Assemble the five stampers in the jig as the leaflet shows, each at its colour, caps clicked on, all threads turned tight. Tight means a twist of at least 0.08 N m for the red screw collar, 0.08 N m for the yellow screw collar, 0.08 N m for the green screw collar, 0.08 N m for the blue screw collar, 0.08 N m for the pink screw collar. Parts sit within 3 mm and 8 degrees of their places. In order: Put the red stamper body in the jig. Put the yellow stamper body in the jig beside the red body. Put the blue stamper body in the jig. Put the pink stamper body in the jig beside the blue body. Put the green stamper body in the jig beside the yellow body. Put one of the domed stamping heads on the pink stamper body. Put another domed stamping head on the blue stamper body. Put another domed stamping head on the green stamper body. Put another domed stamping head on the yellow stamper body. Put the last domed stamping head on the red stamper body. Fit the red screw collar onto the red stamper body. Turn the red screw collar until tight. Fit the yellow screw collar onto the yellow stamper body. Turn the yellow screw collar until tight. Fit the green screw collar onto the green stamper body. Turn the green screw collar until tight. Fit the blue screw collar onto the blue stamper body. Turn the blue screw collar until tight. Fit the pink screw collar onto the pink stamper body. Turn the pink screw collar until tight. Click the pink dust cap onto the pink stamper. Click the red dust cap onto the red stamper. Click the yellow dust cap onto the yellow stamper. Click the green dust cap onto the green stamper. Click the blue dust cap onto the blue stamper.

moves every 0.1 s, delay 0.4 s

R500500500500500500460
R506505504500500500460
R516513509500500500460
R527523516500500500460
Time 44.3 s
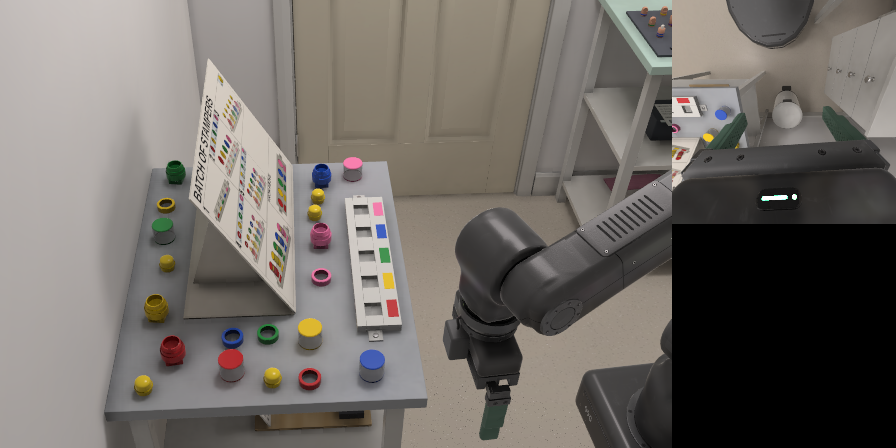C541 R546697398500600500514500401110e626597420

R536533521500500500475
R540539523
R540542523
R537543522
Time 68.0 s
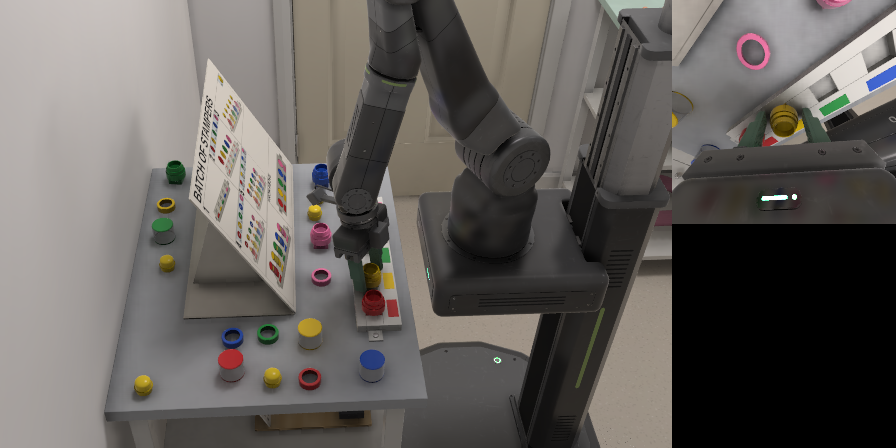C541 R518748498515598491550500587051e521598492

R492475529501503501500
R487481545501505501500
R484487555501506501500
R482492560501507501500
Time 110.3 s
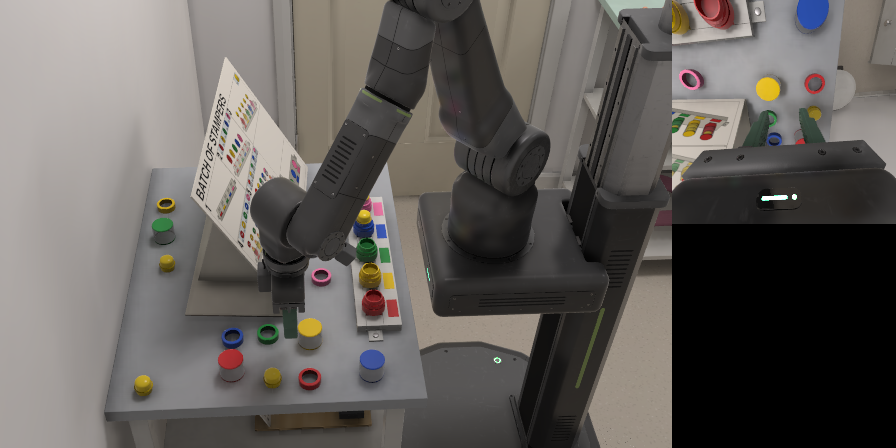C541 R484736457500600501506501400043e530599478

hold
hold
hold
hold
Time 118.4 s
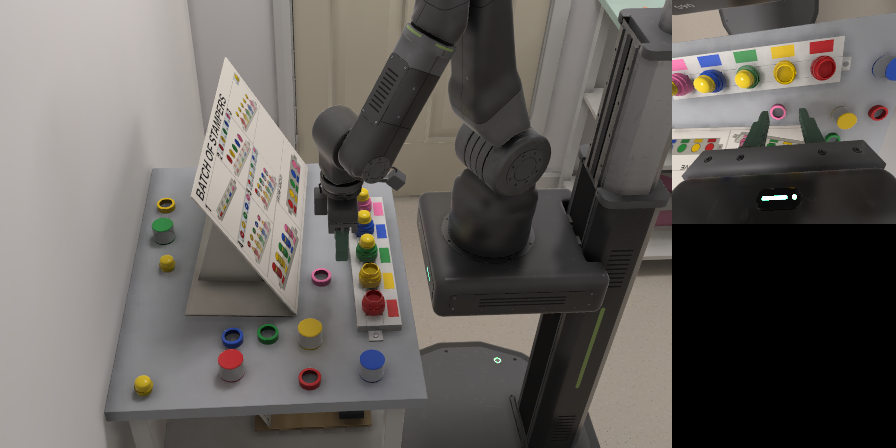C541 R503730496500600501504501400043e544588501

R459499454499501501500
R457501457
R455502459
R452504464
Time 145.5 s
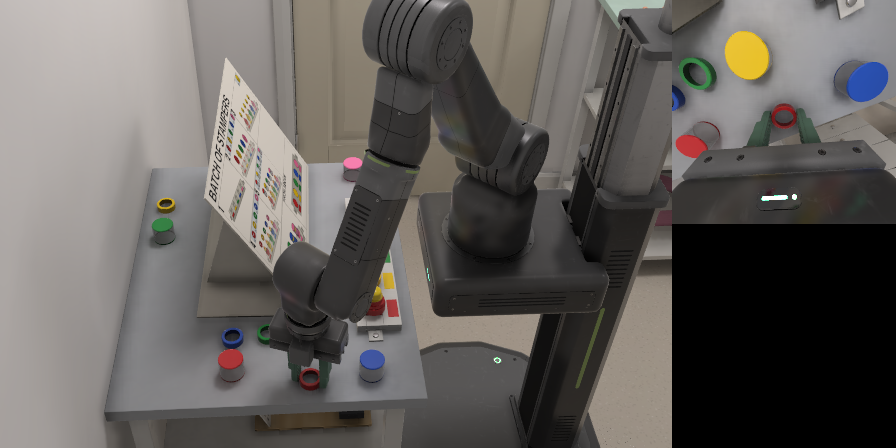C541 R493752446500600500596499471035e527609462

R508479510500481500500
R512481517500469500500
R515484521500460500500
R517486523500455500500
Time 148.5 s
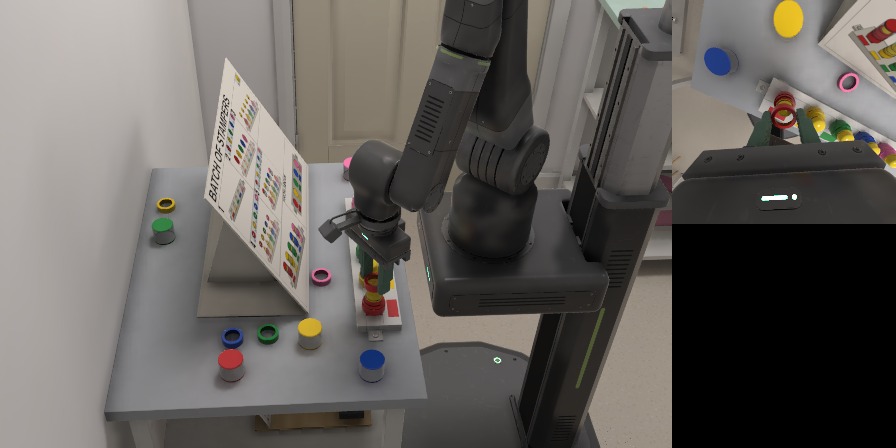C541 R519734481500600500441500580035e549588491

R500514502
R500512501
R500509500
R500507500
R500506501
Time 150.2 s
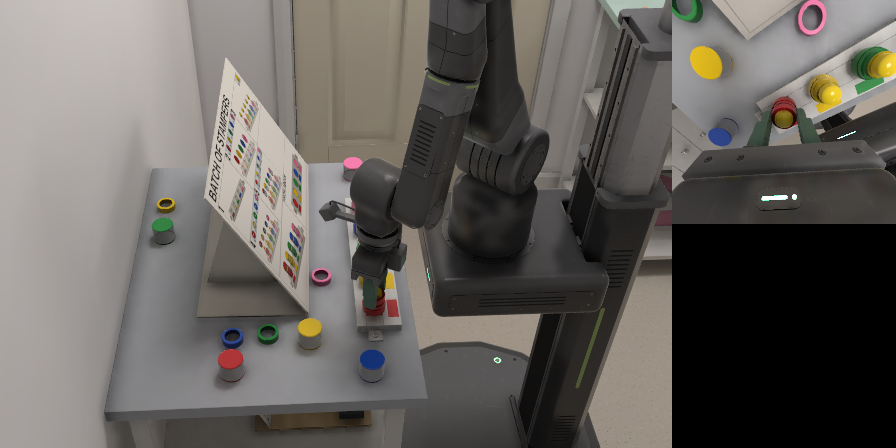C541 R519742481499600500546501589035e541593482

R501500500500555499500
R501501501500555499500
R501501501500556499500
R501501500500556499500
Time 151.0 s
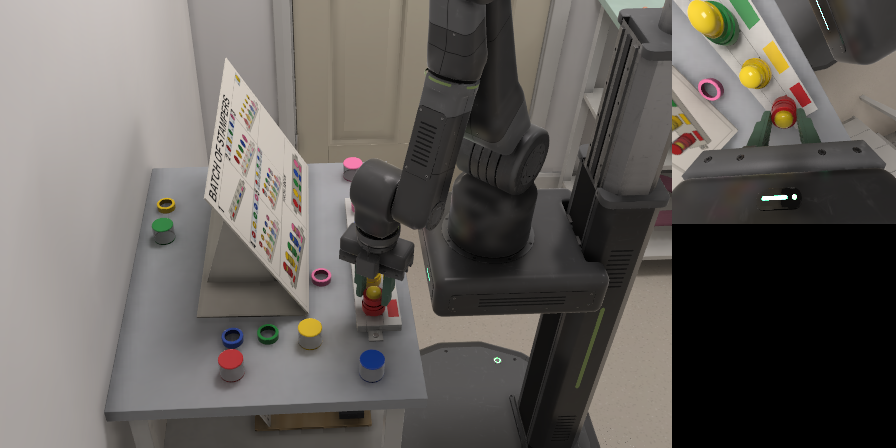C541 R519742481499600501585501447035e541593481

R500500499499556500500
R500500499499556500500
R500500499499556500500
R500500499499555501500
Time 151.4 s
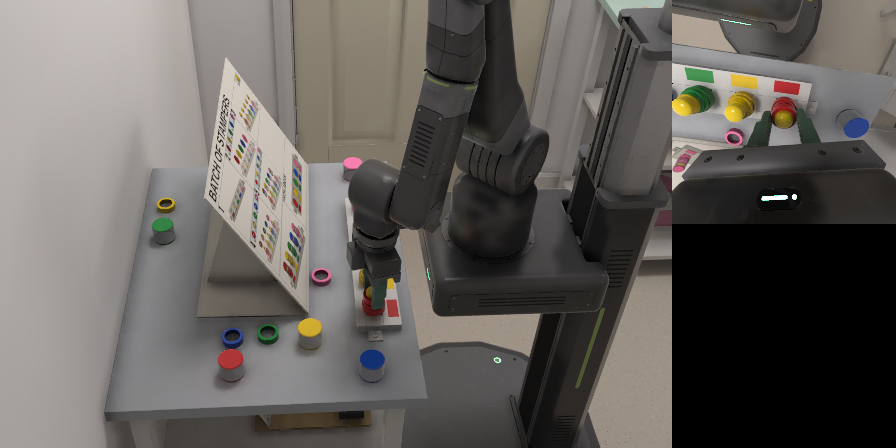C541 R519742481500600501519501402035e541594481

R499500499499555501500
R499500499499556501500
R499500500499556501500
R500500500499556501500
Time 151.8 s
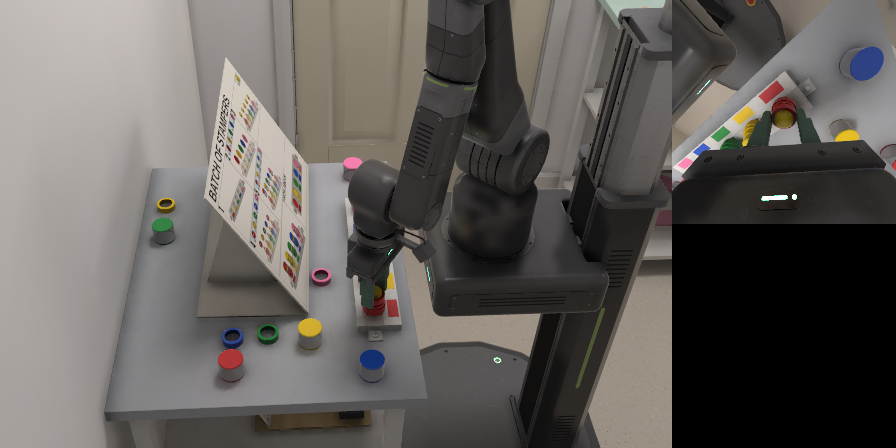C541 R519742481500600501441501420035e541594481

R500500500499554501500
R500500500499544500500
R500500500500532500500
R500500500500517500500
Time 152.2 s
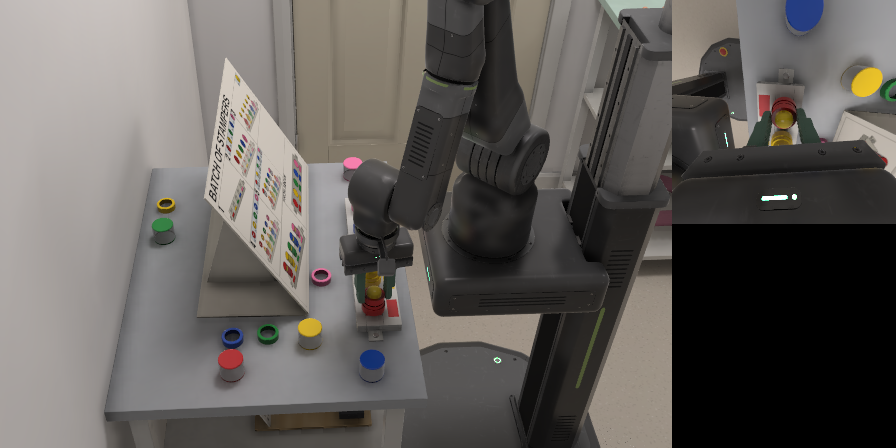C541 R519742481500600501401500489035e541594481

R500500500500506501500
hold
hold
R500500500499500500510
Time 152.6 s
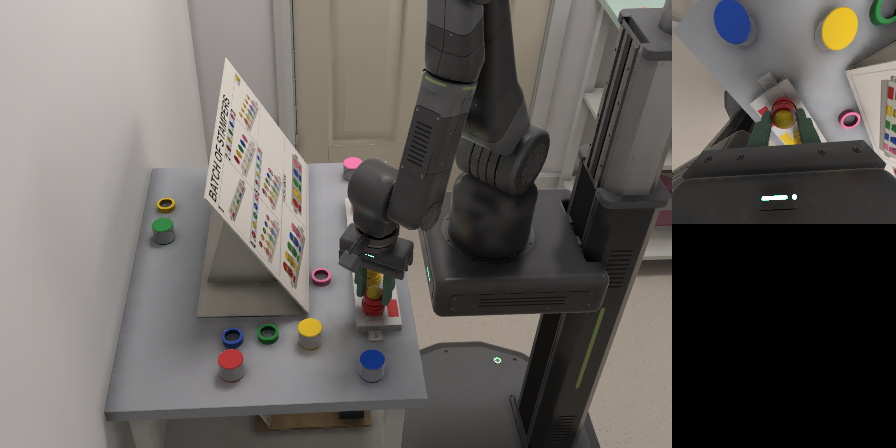C541 R519742481500600500411500545035e541594481

hold
hold
R500500501
R500500501500497500500
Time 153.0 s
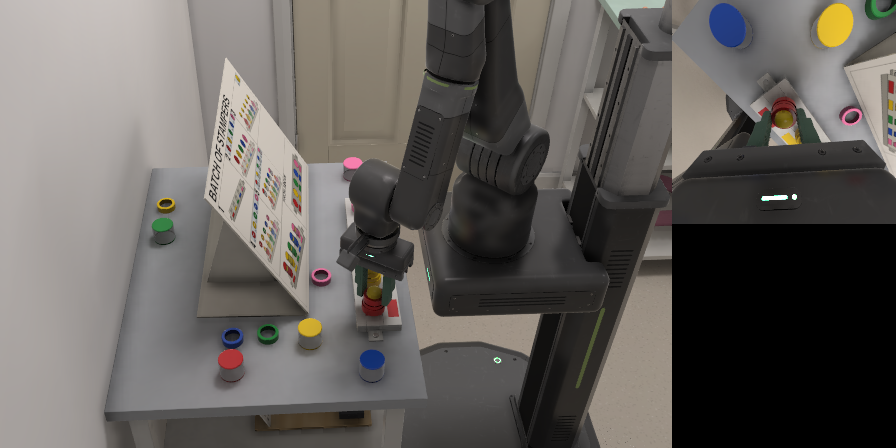C541 R519742481500600500412500547035e541594481

R501500501500484500500
R501500500500468500500
R501499500500456500500
R500499500500448500500
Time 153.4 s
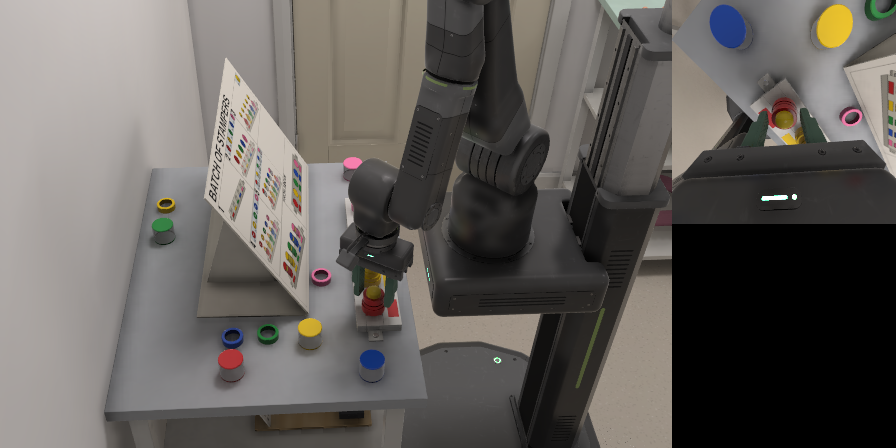C541 R519742481500600500412500547045e541594481

R500500500500445500500
R500500500500444500500
R500500501500444500500
R500500501500444500500
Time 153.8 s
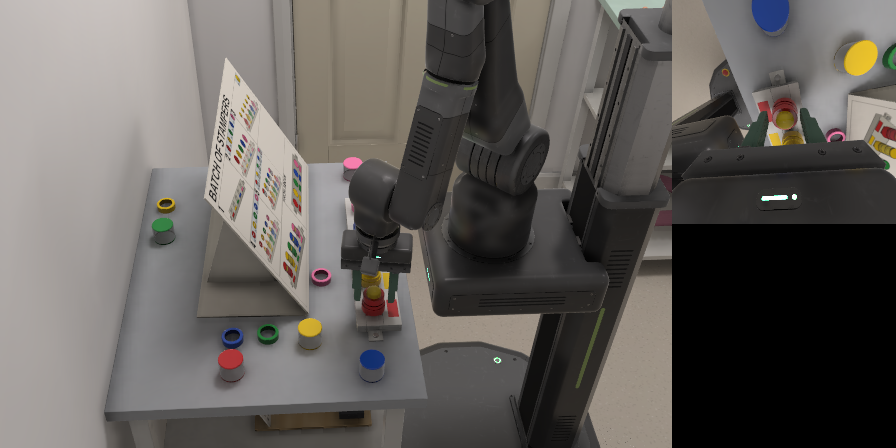C541 R519742481500600500400500498045e541594481

R500500501500445500500
R500499500500445500500
R501499501500444500500
R501500501500444500500
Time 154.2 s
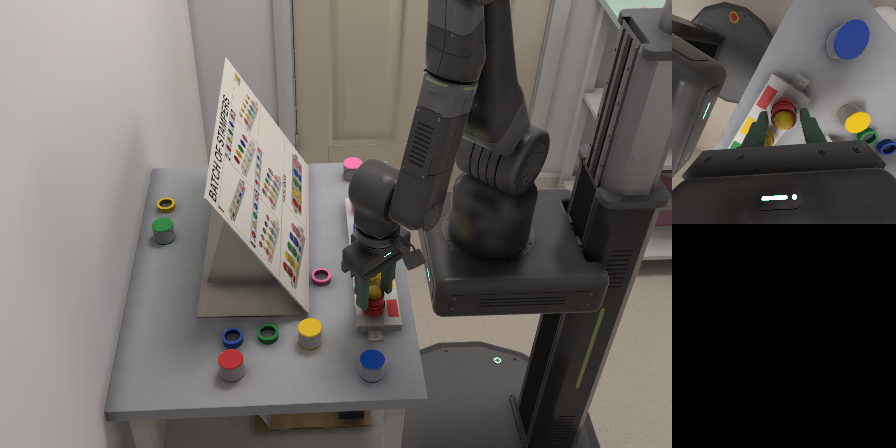C541 R519742481500600500434500425045e541594481

R500500501500444500500
R500500500500444500500
R500500500500445500500
R500500500500445500500
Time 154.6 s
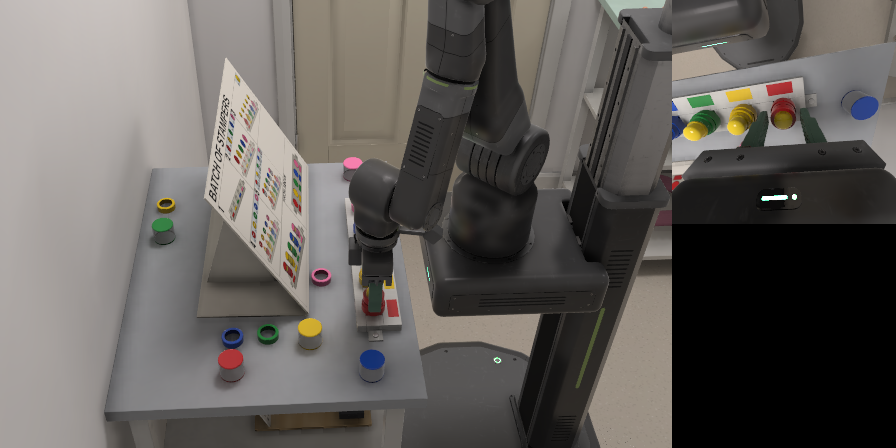C541 R519742481500600500510500400045e541594481

R500499501500444500500
R500499501500444500500
R500500501500444500500
R500500500500444500500
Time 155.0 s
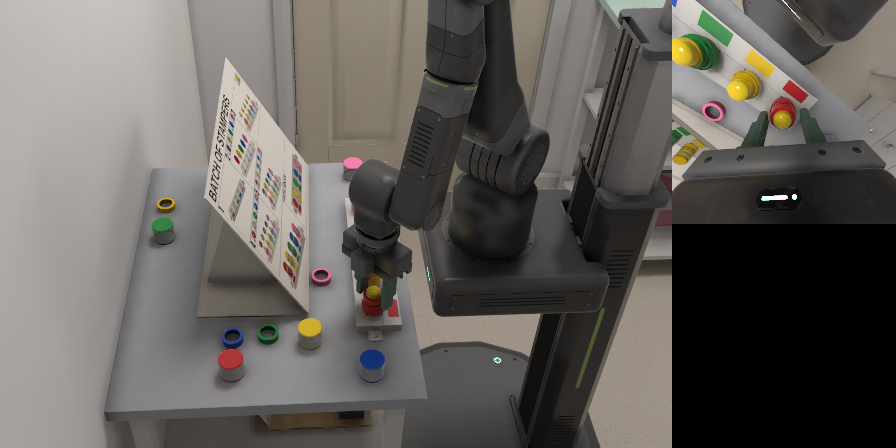C541 R519742481500600500573500431045e541594481

R500500500500444500500
R500500501500445500500
R501500501500445500500
R501499501500444500500
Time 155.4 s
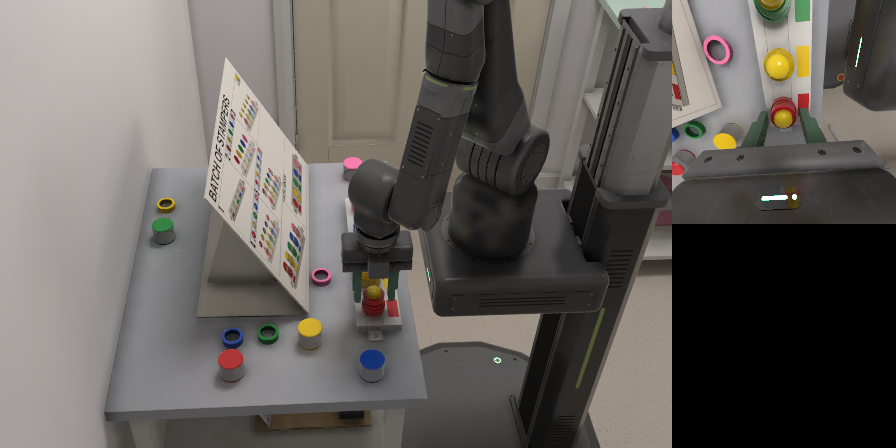C541 R519742481500600500599500517045e541594481

R500499501500444500500
R500500501500444500500
R500500500500444500500
R500500500499446500500
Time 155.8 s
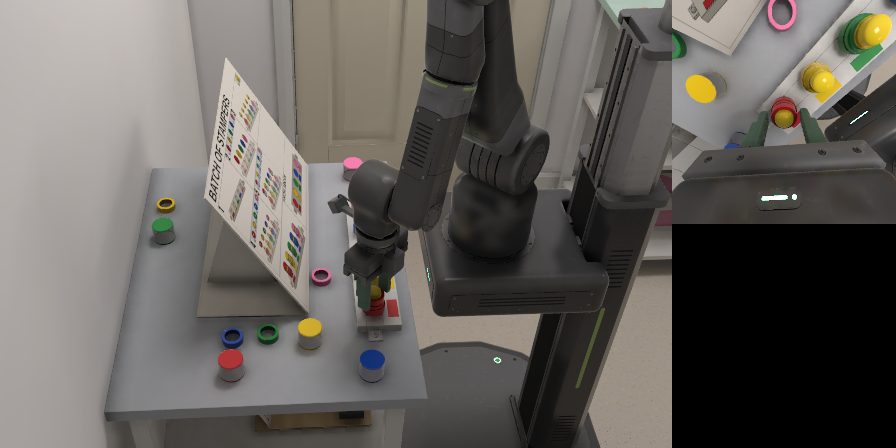C541 R519742481500600500555500584045e541594481

R500500501499456500500
R500500501500468500483
R500499500500483500500
R500499500500494500500
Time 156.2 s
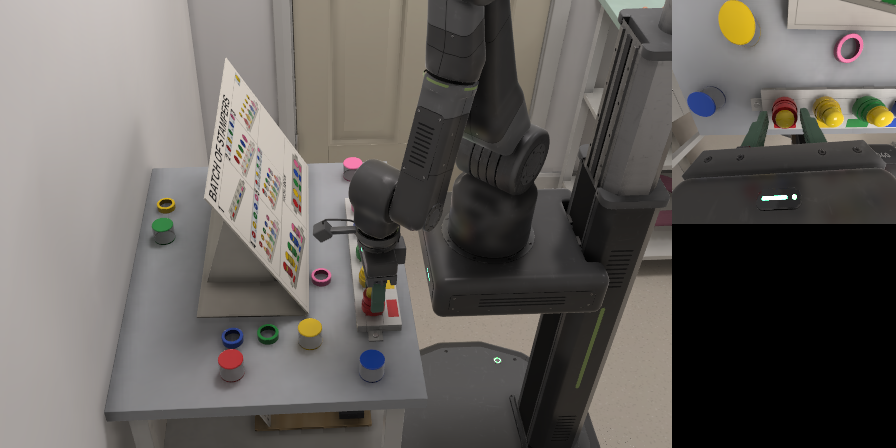C541 R519742481500600501476500597045e541594481

hold
R501500501
hold
R501500501500503500500
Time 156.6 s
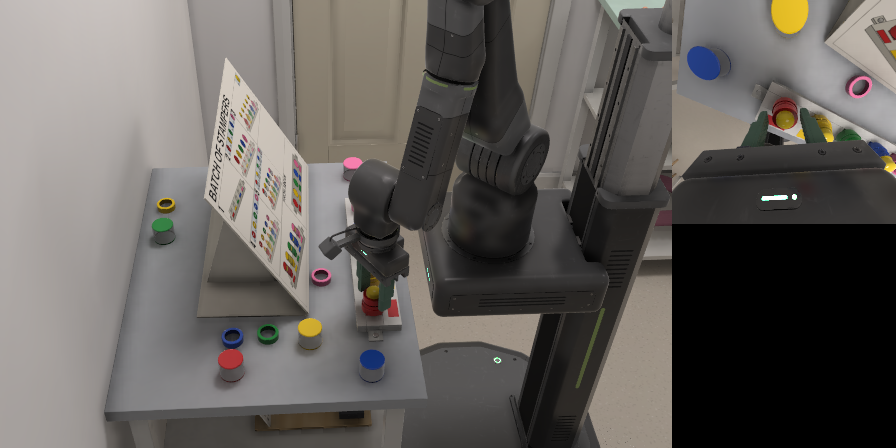C541 R519742481500600500440500580038e541594481

R501500501500516500504
R500500501500532500500
R501501501500545500500
R501501500500552500500
R501500500500554500500
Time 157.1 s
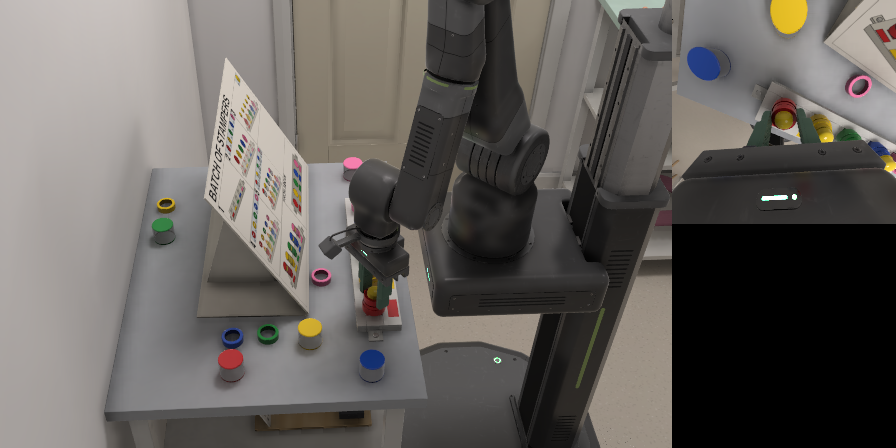C541 R519742481500600500444500583035e541594481

R501500500500555499500
R501501501499556499500
R500501500499556500500
R501500500500556500500
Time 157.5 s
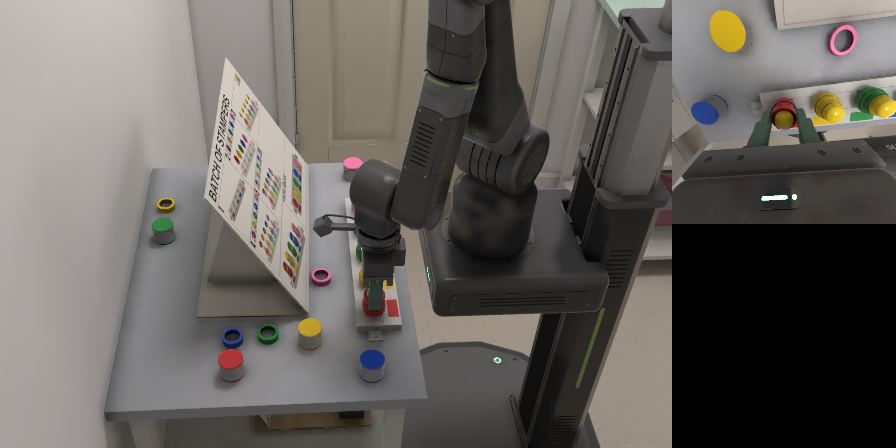C541 R519742481499600500508500600035e541594481

R501500500500556500500
R501501500500556500500
R501501500500556499500
R501501500499556499500
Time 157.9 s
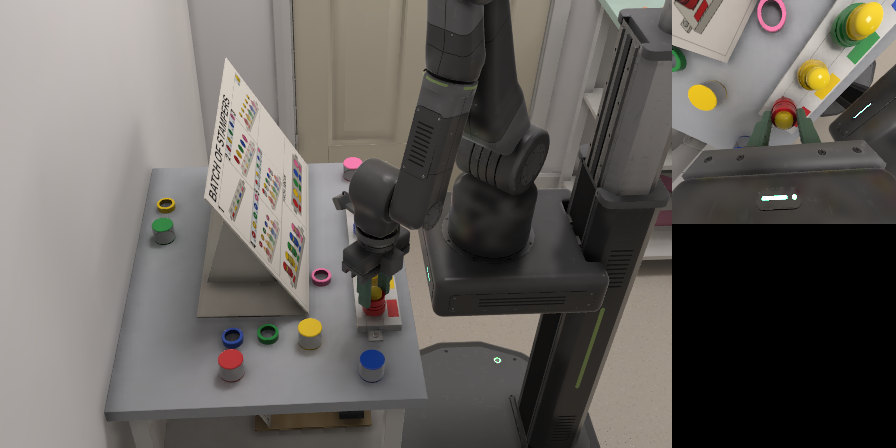C541 R519742481500600500578500563035e541594481

R501501500499556499500
R501501500500556499500
R501501500500556499500
R501501500499556500500
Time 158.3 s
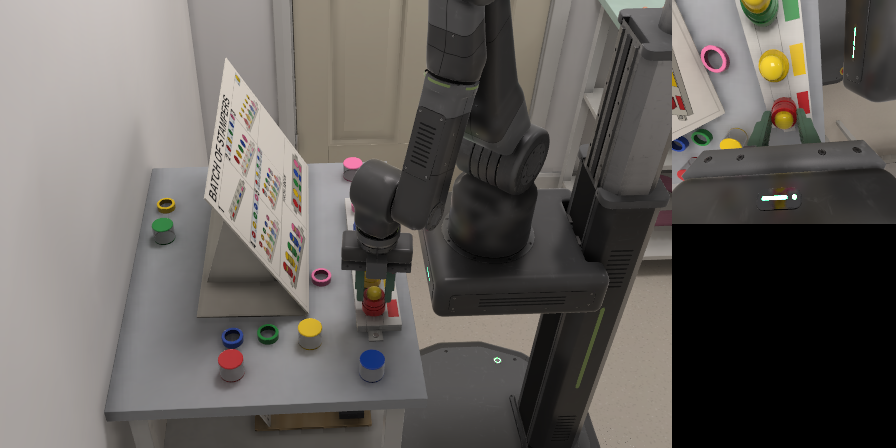C541 R519742481499600500599501485035e541594481

R501501500499556500500
R501500499499556500500
R501500499499556499500
R501501499499555500500
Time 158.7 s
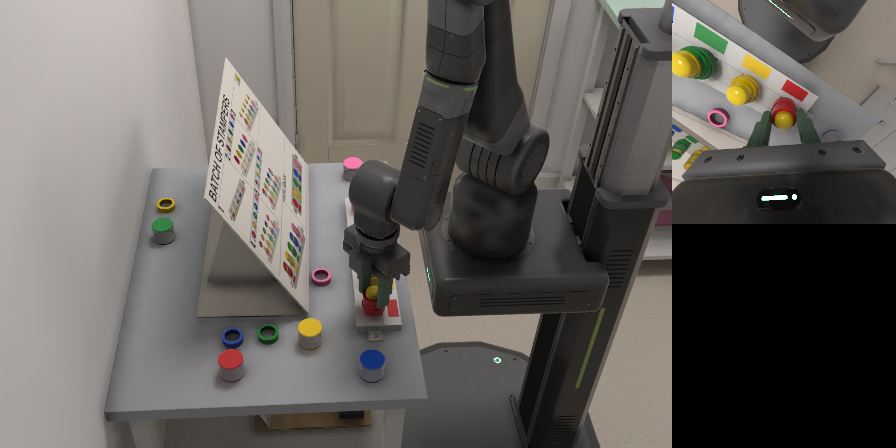C541 R519742481500600501556501417035e541594481

R500501499499556500500
R500500499499556500500
R500500499499556500500
R500500499499556501500
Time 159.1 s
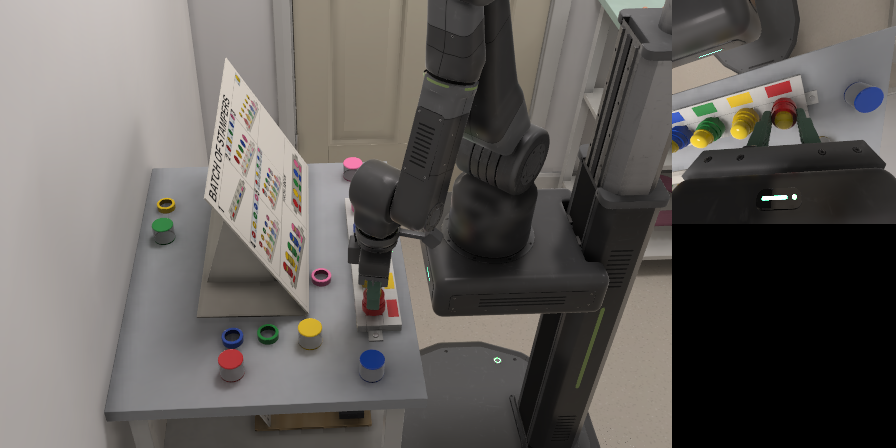C541 R519742481500600501488501401035e541594481

R500500500499556501500
R499500500499555501500
R499500500500554500500
R500500500500544500500
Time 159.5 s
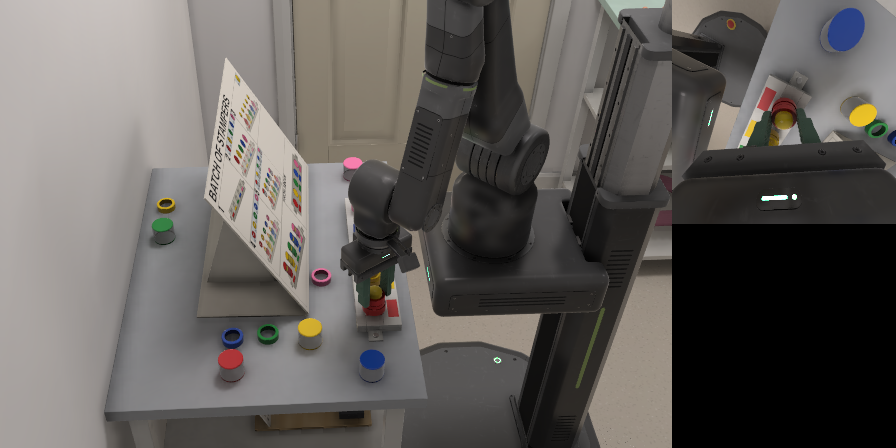C541 R520742481500600501413501450035e541594481

R501500500500532500500
R501500500500518500500
hold
hold
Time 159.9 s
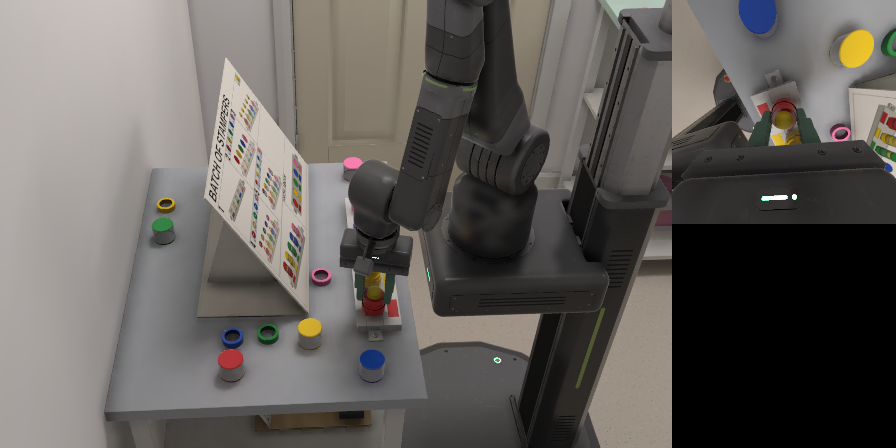C541 R519743481500600500404500527035e540594481

hold
R500500500499500500510
hold
hold
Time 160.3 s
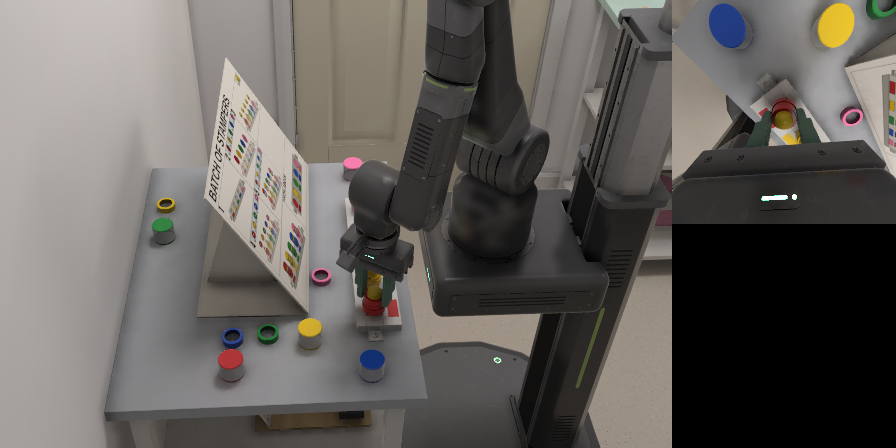C541 R519743481500600501412500547035e541594481

hold
R500500501500491500500
R500500501500475500500
R501499501500460500500
R501499501500449500500
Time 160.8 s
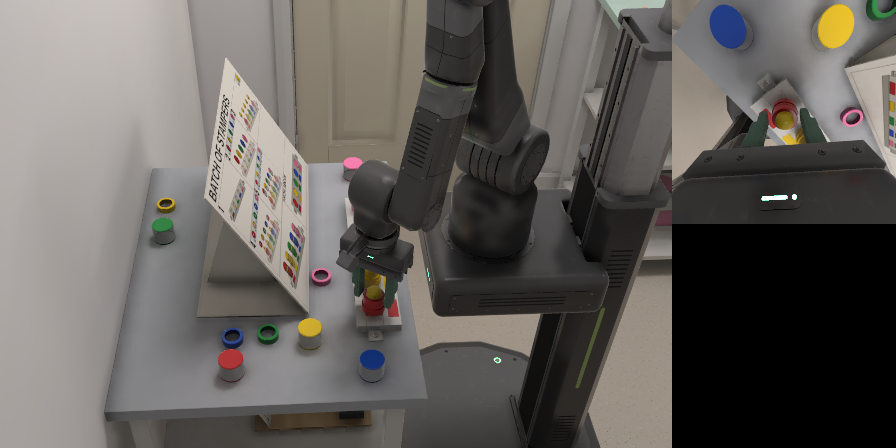C541 R519743481500600500412500547045e540594481

R500500501500444500500
R500500500500442500500
R500500500500442500500
R501500501500442500500
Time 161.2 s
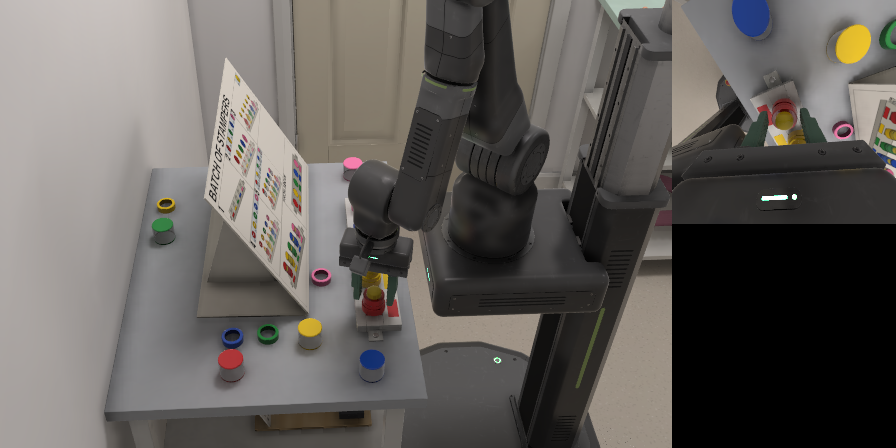C541 R519743481500600500403500525045e541594481

R500500501500448500500
R500499501500460500500
R500499501500475500483
R501500501500489500500
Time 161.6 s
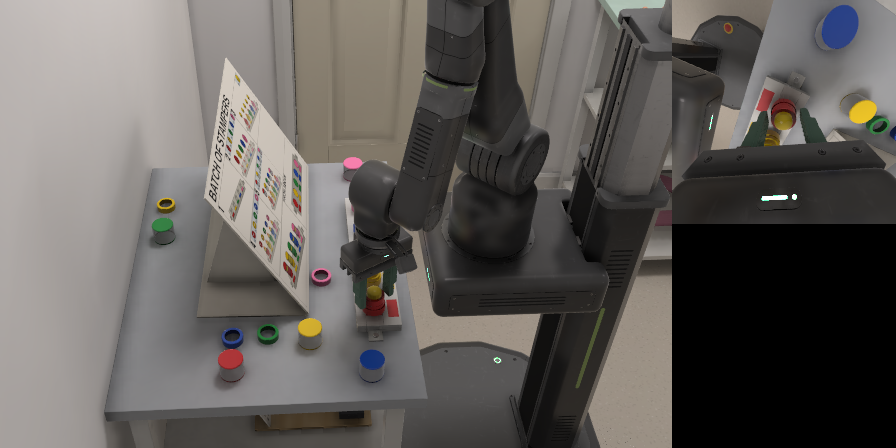C541 R519743481500600500422500437045e541594481

R500500500500497500500
hold
hold
hold
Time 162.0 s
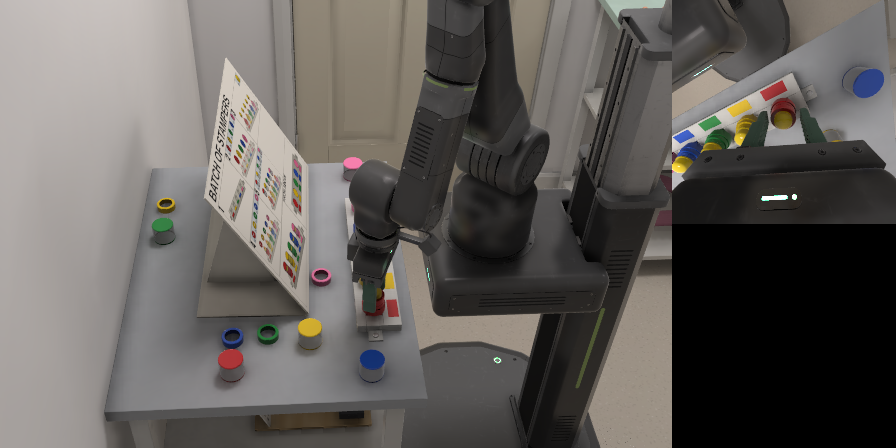C541 R519742481500600500471500404045e541594481

R500500501500508500500
R500500501500524500500
R500500501500539500500
R500500501500548500500
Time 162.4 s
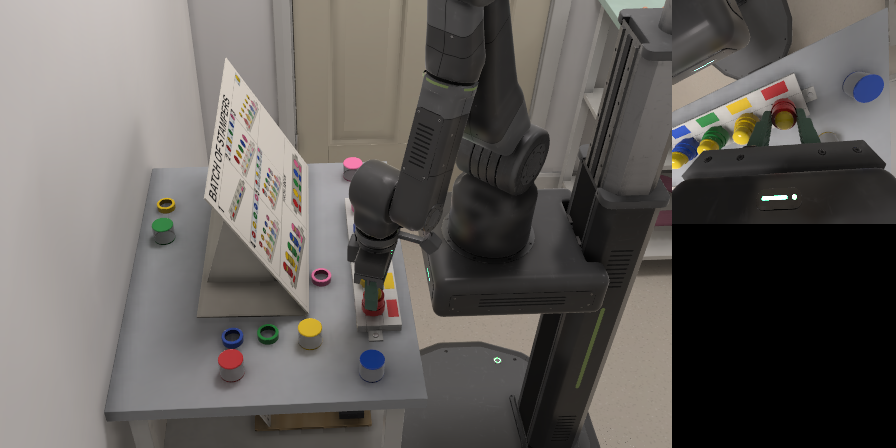C541 R519743481500600500474500403035e541594481

R500500501500547500500
R501500501500538500500
R501500501500533500500
R501500501500536500500
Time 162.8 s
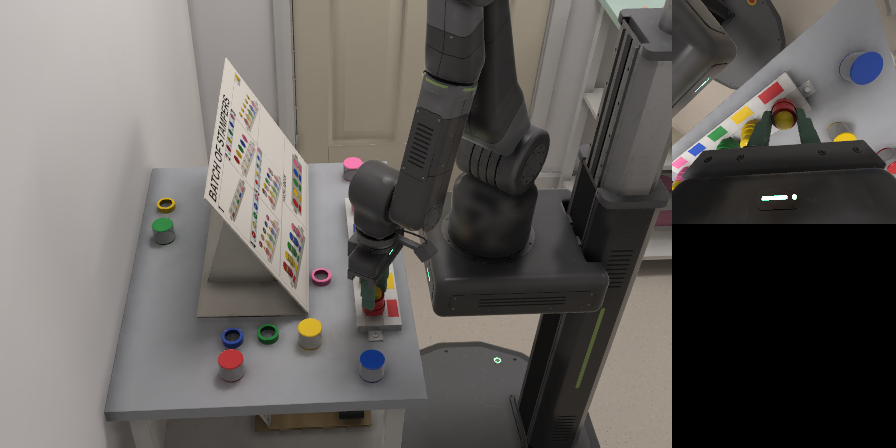C541 R519743481500600500445500416035e540594481

R501500500500535500500
R501500500500528500500
R501500500500520499500
R501500501500513499504
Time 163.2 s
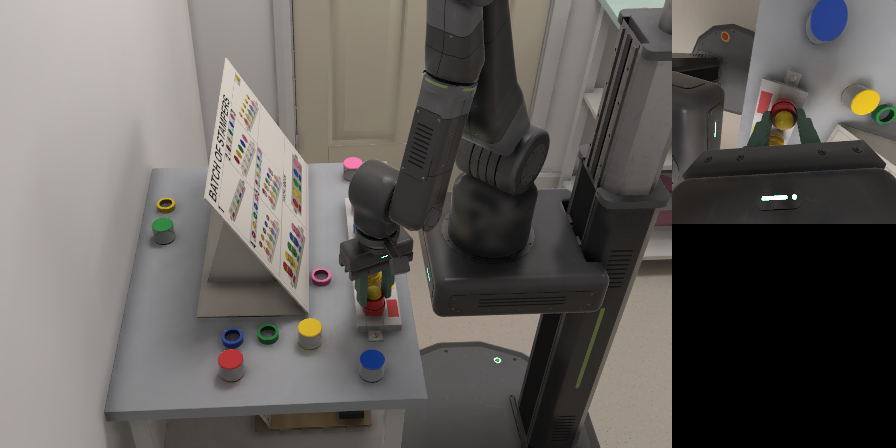C541 R519743481500600500408500462035e540594481

R501500501500508500500
hold
R501500501
hold
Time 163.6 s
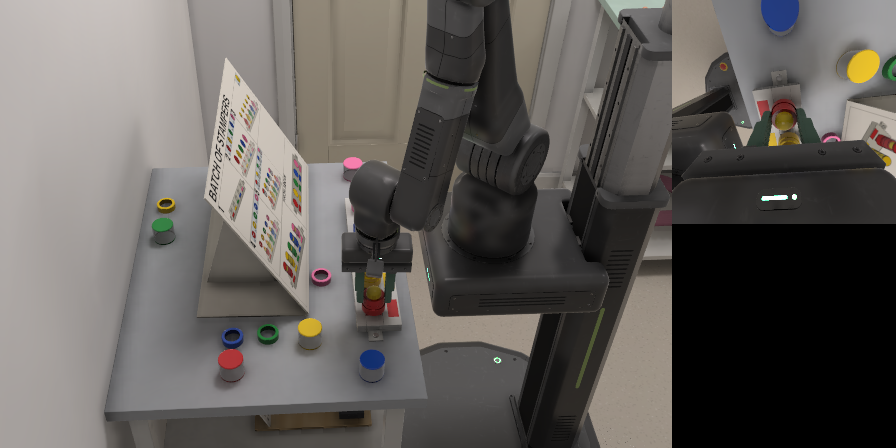C541 R519743481500600500400500502036e541594481

hold
hold
hold
R501500501500501500512
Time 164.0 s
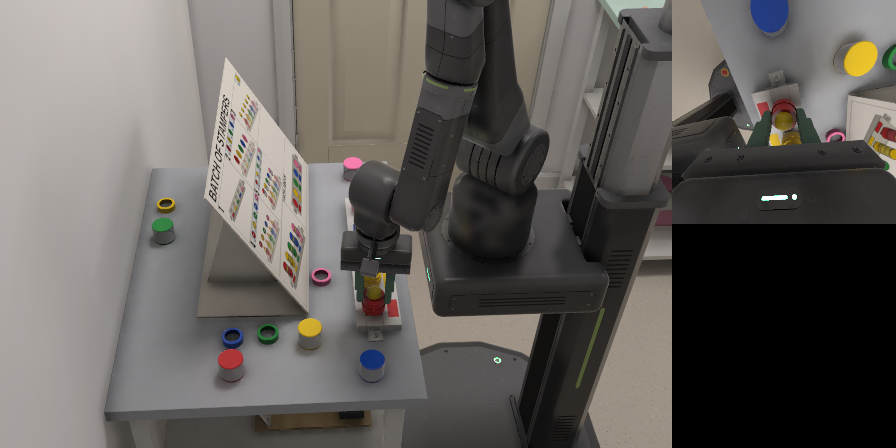C541 R519743481500600500400500508035e541594481

hold
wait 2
R499493500
R497482499500499500500
R488475495499497500507
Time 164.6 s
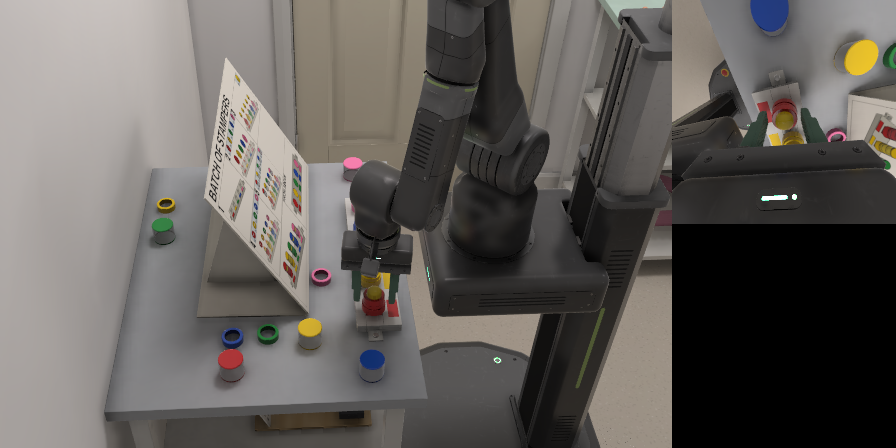C541 R519743481500600500400500509047e541594480

R476476490500494500500
R463484484500491500500
R452495478500488500500
R445504475500487500500
R443508475501486500500
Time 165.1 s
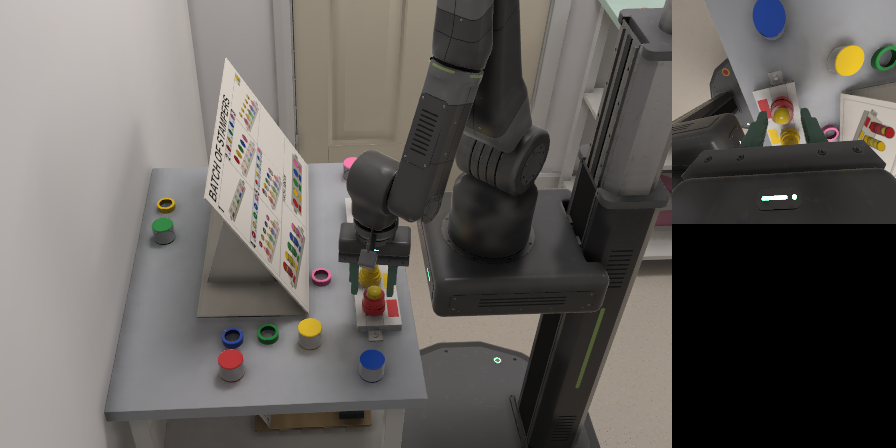C541 R517736480500600500400500507047e546590488

R443509477500486500500
R443511479500486500500
R442512482499486500500
R441512485499486500500
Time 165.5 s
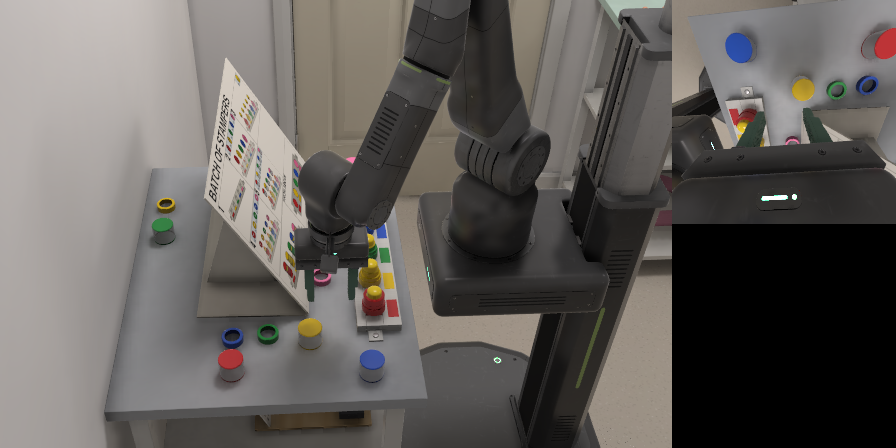C541 R498733471500600500400500490054e538593486

R441511492498485500500
R443511501497483500500
R448508515497481500500
R456503530496479499500
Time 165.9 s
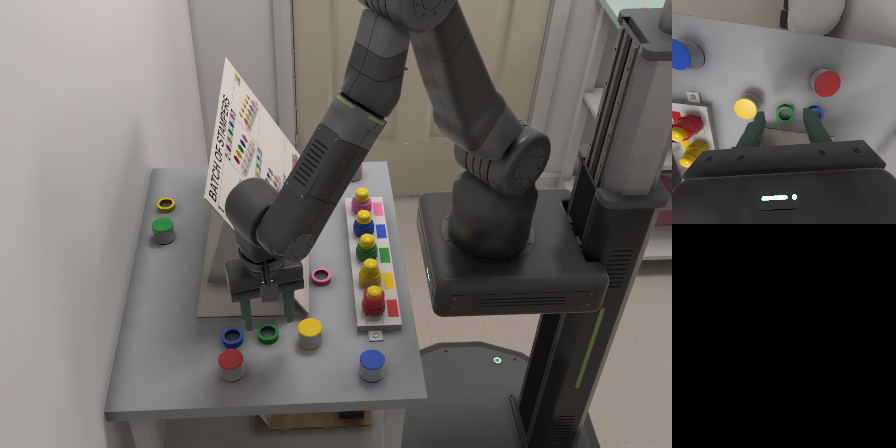C541 R473738461501600500405501470054e522603479

R465499543496477498500
R473497552496475497500
R478498557498472498500
R483502559499468499500
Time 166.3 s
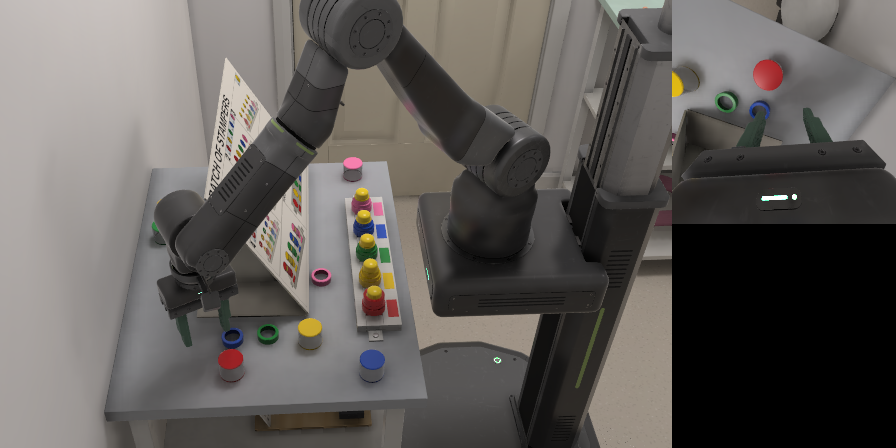C541 R449743461502600497415501447054e506614479

R486504556500464501500
R488504549501459504500
R489502541502456506500
R490500532501455507500
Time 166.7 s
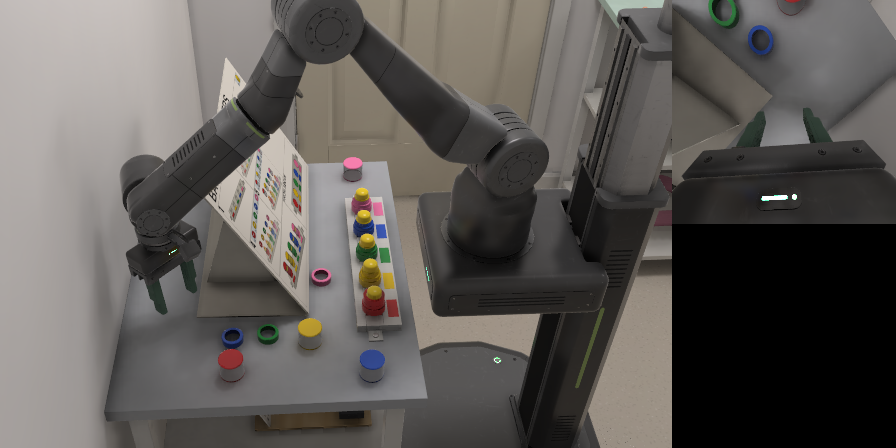C541 R435742482508600494440500420054e496618491

R492497525499455508500
R496494519498455509500
R499491516496458511500
R501490516493464511500
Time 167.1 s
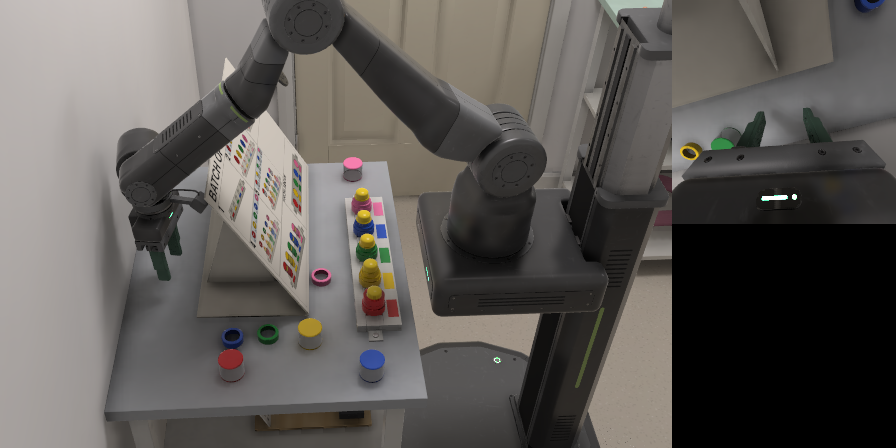C541 R429744503506600499494499400054e492620501

R500491525492476510500
R495492539493491508500
R490494550496505505500
R485496554498515502500
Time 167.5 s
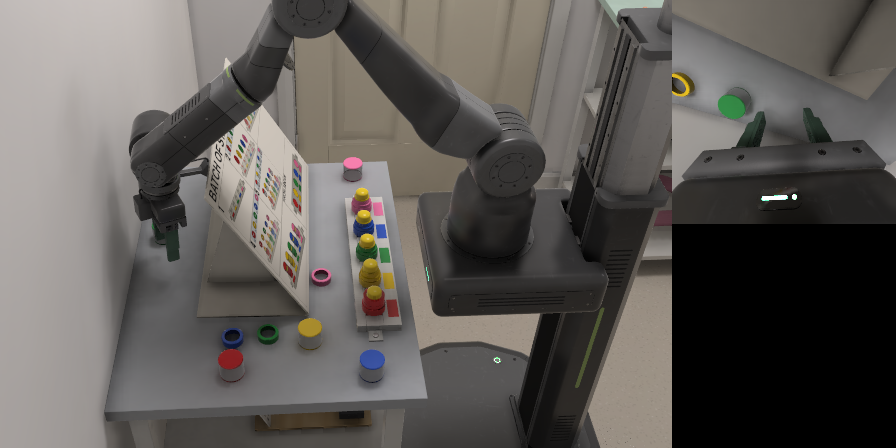C541 R427742512494600495555500417054e494616507

R484502552500518501500
R487509547500513501500
R491514538500506501500
R495515528499501502500
